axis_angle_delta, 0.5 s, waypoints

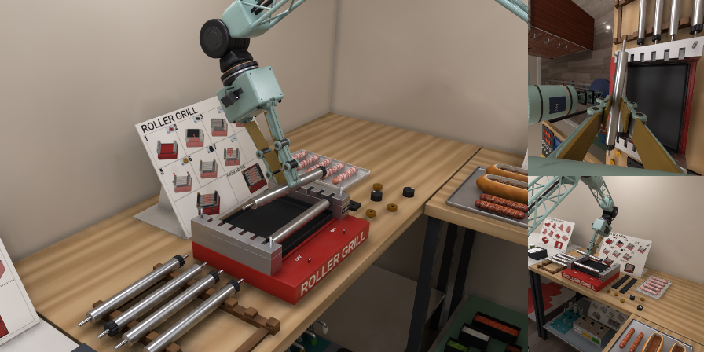R 784 159 191, -57 7 -82, 82 -7 -57, 24. Base. Camera 195 1043 688, 54 -73 -42, -80 -60 1

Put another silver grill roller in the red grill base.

position: 0.2 -0.9 -5.1; rotation: -0.17 0.21 0.96 5.6; gripper: 0.0
base: 0.0 0.0 0.0
